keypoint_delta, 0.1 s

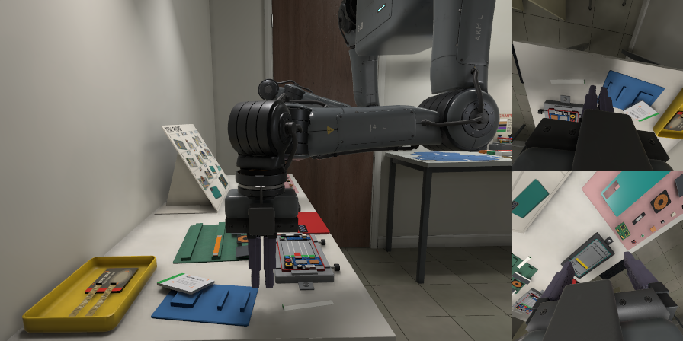R 46 110 1026, 0 100 0, 50 0 87, 94. L 3 218 392, -1 100 0, -100 -1 2, 8. Base. Camera 273, 0 17 99, 100 3 0

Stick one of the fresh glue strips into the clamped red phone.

R500500500499500500499500500 L526511492497500497506500507
